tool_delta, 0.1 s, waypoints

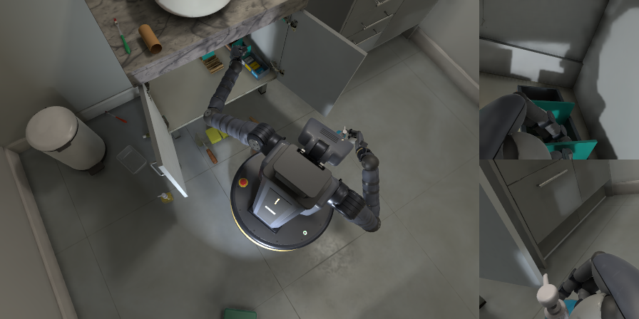R 545 1273 586, -64 57 51, 62 0 79, 10, tips 15 28 124, 15 63 125, 6 45 63, -10 43 56, -22 42 51. L 48 1316 1148, 60 57 57, 66 5 -75, 0, tips 16 -42 124, 22 -55 125, 6 -55 125, -10 -43 56, -22 -42 51. Base. Camera 1621, 1 94 33, 100 -1 0

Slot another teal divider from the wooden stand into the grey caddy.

R500500499500500500490t502512497i502487496m500500500r500499500l500500500 L487501509499499499501t500475488i499514494m499513493r500501500l501501500 B500500500
